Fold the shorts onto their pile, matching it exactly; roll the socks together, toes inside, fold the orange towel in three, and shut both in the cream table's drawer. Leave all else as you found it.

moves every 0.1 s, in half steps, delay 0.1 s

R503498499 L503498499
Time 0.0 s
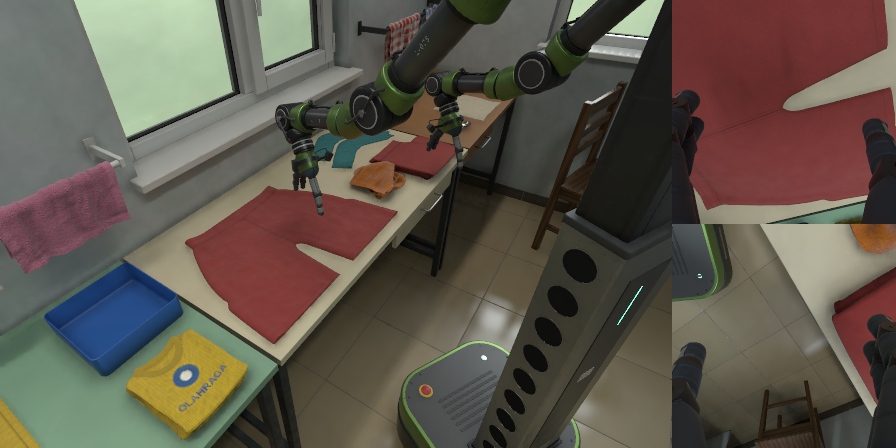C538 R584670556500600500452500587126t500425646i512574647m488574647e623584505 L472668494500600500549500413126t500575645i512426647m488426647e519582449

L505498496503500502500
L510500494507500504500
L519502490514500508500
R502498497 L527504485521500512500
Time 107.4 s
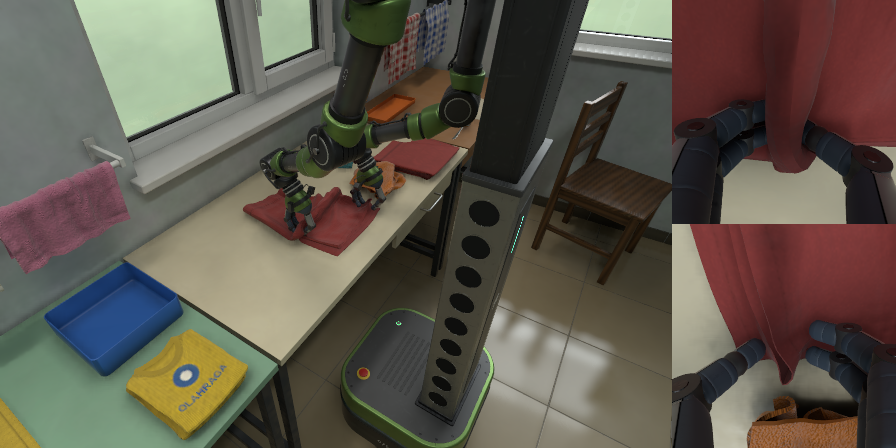C538 R518704533496600502413495550026t500480642i512525645m488522644e578608515 L463703497500600501583501444005t500510642i512488644m488488644e495602449

R507502492502486501500t500501502i500495501m500497501
R507500492500486500500t500497503i500499502
R508502493500486500500t500495503i500501502m500503502
R507502495500486500500t500492503i500504502m500506502
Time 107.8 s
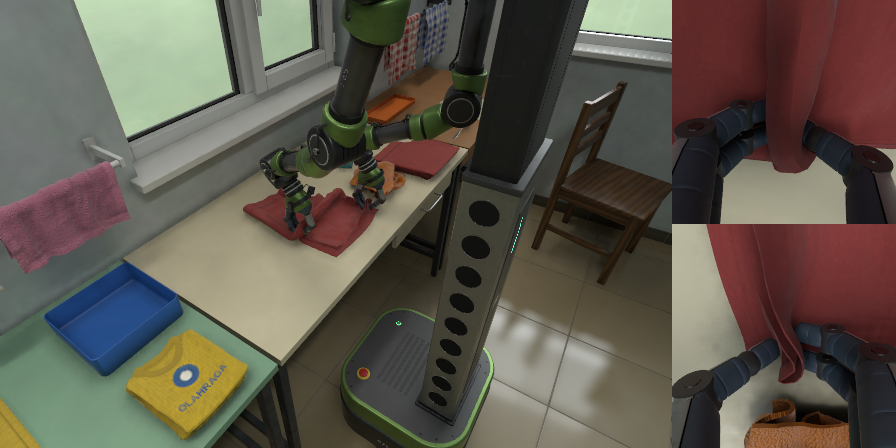C538 R518704532495600502410494542010t500488641i512516644m488513644e579608515 L463703497500600501583501444005t500510642i512488644m488488644e495602449

R507502495500486500500t500490503i500505502m500508502
R507504492500486500500t500493503i500503502m500506502
R507504492500486500500t500495502i500502502m500505502
R508504493502486501500t500499501i500499501m500501501
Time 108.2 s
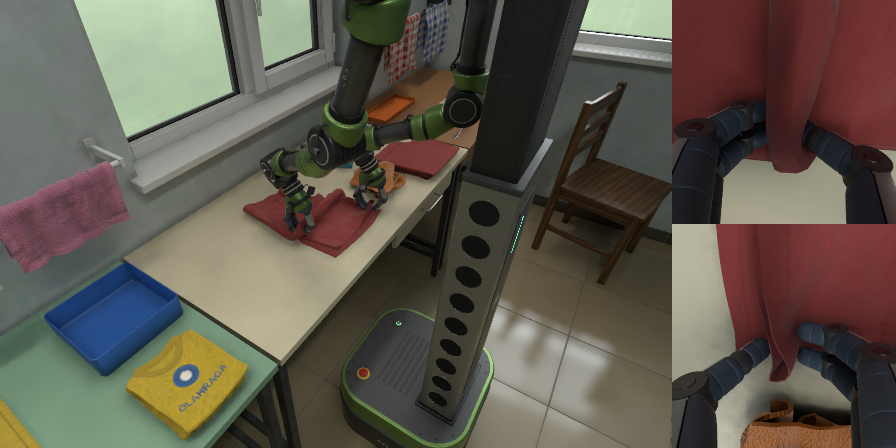C538 R519704531494600502406494534022t500480645i512520646m488519646e580608514 L463703497500600501583501444005t500510642i512488644m488488644e495602449

R508506493502486501500t500504499i500496500m500497500
R508506493500486500500t500512496i500490497m500490497
R510506494500486500500t500519491i500483494m500484494
R509506496501486498500t500518492i500483494m500485494
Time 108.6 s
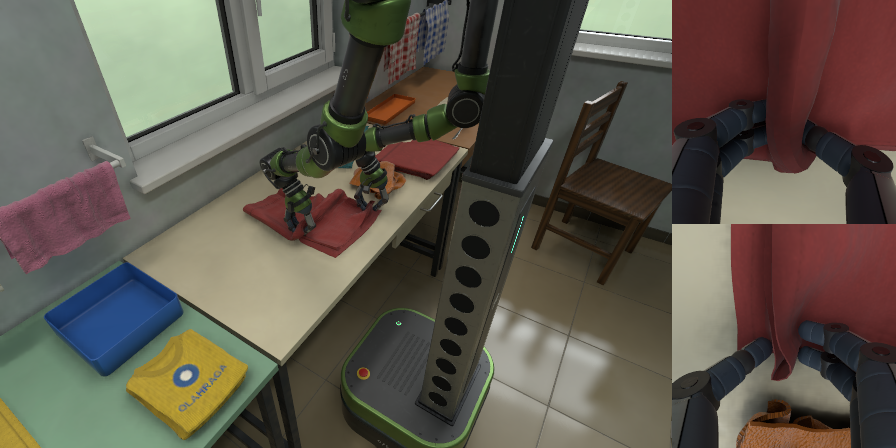C538 R520704530493600502404492527017t500484644i512519646m488517646e582608514 L463703497500600501583501444005t500510642i512488644m488488644e495602449

Rt500510496i500489497m500491497
Rt500505499i500493498m500495499
R505502499500498500500t500503500i500495499m500496500
Rt500501501i500496500m500498500
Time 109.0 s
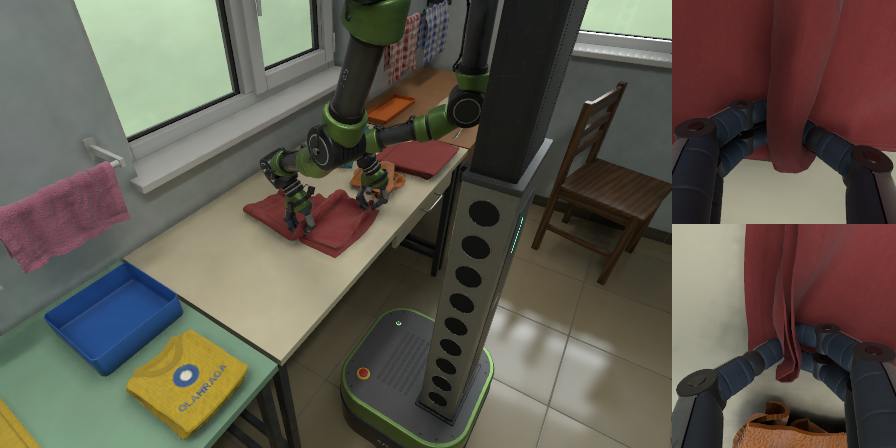C538 R520704530493600502402493521003t500492641i512513644m488510644e582608514 L463703497500600501583501444005t500510642i512488644m488488644e495602449

Rt500499501i500498500m500499500
R504504498t500498502i500499501m500501501
Rt500497502
Rt500497502i500500501m500502501
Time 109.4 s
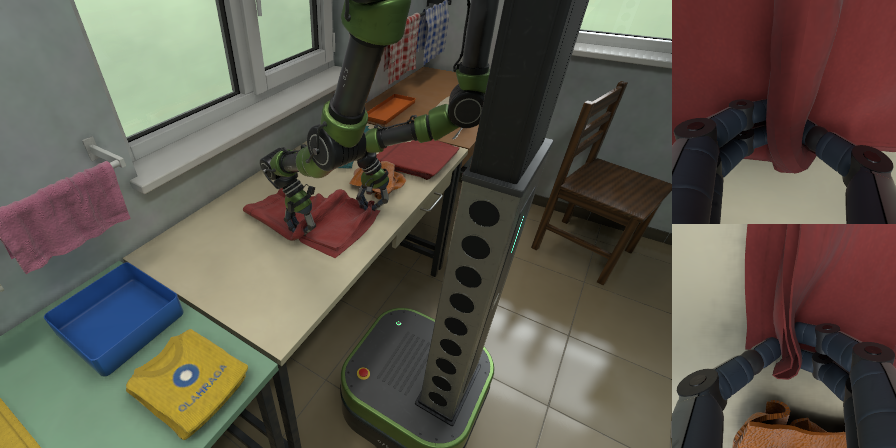C538 R520704530492600502402492520005t500490643i512513645m488511645e582608514 L463703497500600501583501444005t500510642i512488644m488488644e495602449

Rm500502501
Rt500498501i500501501
Rt500498501m500503501
hold
Rt500498501
Rt500497501i500502501m500503501
Rt500495501i500503501m500504501
Rt500494501i500504501m500505501
Rt500494501m500505501
Rt500494502i500504502m500505502
